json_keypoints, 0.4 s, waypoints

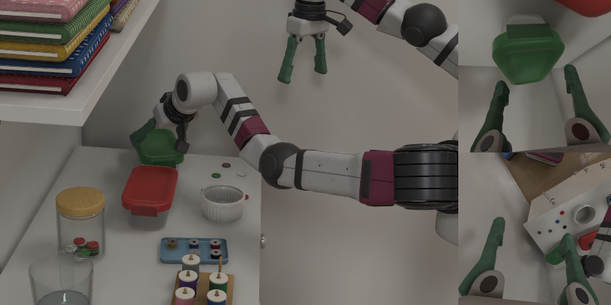R 527 6 261, 0 0 -100, 0 100 0, 100. L 731 230 96, 67 -9 -74, 15 99 2, 100. Camera -426 1116 734, 66 -63 -42, -67 -74 6
{"right": {"points": [526.8, 5.7, 380.6, 526.8, -54.3, 260.5, 526.7, 65.7, 260.6]}, "left": {"points": [651.6, 240.0, 185.4, 740.6, 288.9, 97.7, 722.4, 170.3, 95.2]}}

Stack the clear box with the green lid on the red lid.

{"right": {"points": [526.9, 5.5, 380.4, 527.0, -54.5, 260.4, 526.9, 65.5, 260.4]}, "left": {"points": [652.5, 265.7, 188.6, 746.8, 287.3, 95.7, 695.7, 178.7, 96.1]}}
